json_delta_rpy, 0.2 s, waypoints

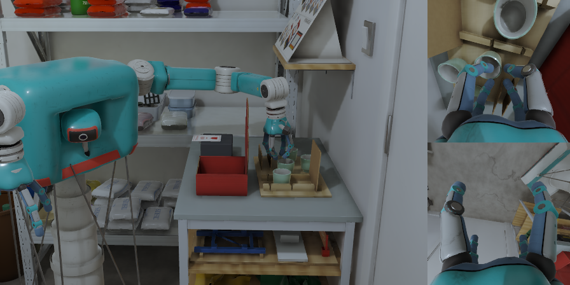R 407 -437 173, 0 0 -100, 0 100 0, 126, tips 0 -73 123, 72 0 123, 0 72 123, -72 0 123. L 515 420 81, 7 7 -99, 5 -100 -7, 28, tips 0 21 123, 21 0 123, 0 -20 123, -20 0 123. Base. Camera 1211 -906 608, -55 77 -31, 81 58 0

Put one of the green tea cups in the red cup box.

{"left": {"position": {"x": 0.7, "y": 0.0, "z": -5.4}, "thumb": {"thumb_x": 0.0, "thumb_y": 0.1, "thumb_z": 0.0}, "index": {"index_x": 0.4, "index_y": 0.0, "index_z": 0.1}, "middle": {"middle_x": 0.0, "middle_y": -0.4, "middle_z": 0.1}, "ring": {"ring_x": -0.4, "ring_y": 0.0, "ring_z": 0.1}}}
